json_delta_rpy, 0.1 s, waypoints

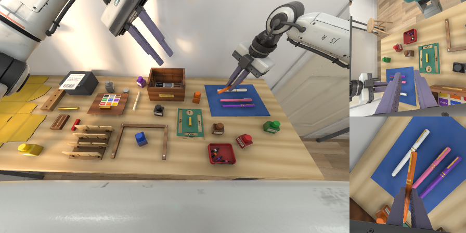R 552 -253 94, 12 12 -99, -84 -51 -17, 12. L 483 31 270, -30 -64 -71, -8 76 -65, 29. Base. Head 0 56. Camera 141 0 457, 56 0 -83, 0 -100 0

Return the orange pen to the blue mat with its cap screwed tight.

{"right": {"position": {"x": 16.9, "y": -31.0, "z": -15.8}, "rotation": {"roll": -3.9, "pitch": 4.9, "yaw": -19.7}, "grip": 0.00}, "left": {"position": {"x": 0.2, "y": 0.1, "z": 0.1}, "rotation": {"roll": 0.1, "pitch": 0.0, "yaw": 0.2}}, "base": {"forward": -0.1, "left": 0.0, "turn_left": 0.0}, "head": {"pan": -0.1, "tilt": 0.0}}
